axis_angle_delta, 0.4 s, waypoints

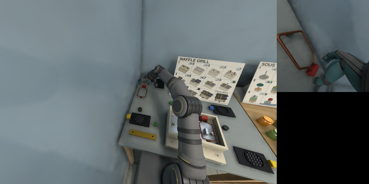R 625 255 48, 37 -1 -93, 2 100 0, 50, tips 13 8 104, 20 71 106, 6 71 105. Base. Camera 19 176 563, 69 15 -71, 21 -98 0

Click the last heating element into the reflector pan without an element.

position: 0.0 0.0 -2.2; thumb: 0.0 0.0 0.0; index: 0.0 0.0 0.0; middle: 0.0 0.0 0.0
